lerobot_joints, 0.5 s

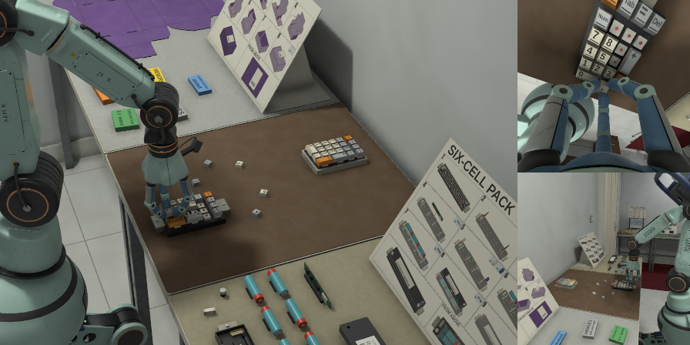R joints 17 -21 140 4 48 75, 230 -68 49, 0 -1 -100, -7 -100 1, 14, tips 0 -14 146, 14 8 146, -13 7 146. Torso joints 86. Base. Camera -119 -1418 1199, 30 74 -61, 93 -37 1
{"j1.pos": 16.9, "j2.pos": -20.7, "j3.pos": 140.3, "j4.pos": 4.1, "j5.pos": 47.7, "j6.pos": 74.9, "grip.pos": 10, "thumb_x.pos": 0.0, "thumb_y.pos": -14.5, "thumb_z.pos": 146.5, "index_x.pos": 14.2, "index_y.pos": 7.7, "index_z.pos": 146.5, "middle_x.pos": -12.5, "middle_y.pos": 7.1, "middle_z.pos": 146.3, "t1.pos": 85.9, "forward.pos": 0.0, "left.pos": 0.0, "turn_left.pos": 0.0}

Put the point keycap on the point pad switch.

{"j1.pos": 16.5, "j2.pos": -20.2, "j3.pos": 140.6, "j4.pos": 4.1, "j5.pos": 47.0, "j6.pos": 75.3, "grip.pos": 8, "thumb_x.pos": 0.0, "thumb_y.pos": -14.5, "thumb_z.pos": 146.0, "index_x.pos": 13.7, "index_y.pos": 7.7, "index_z.pos": 146.0, "middle_x.pos": -12.6, "middle_y.pos": 7.1, "middle_z.pos": 145.9, "t1.pos": 85.9, "forward.pos": -0.1, "left.pos": 0.0, "turn_left.pos": 0.0}
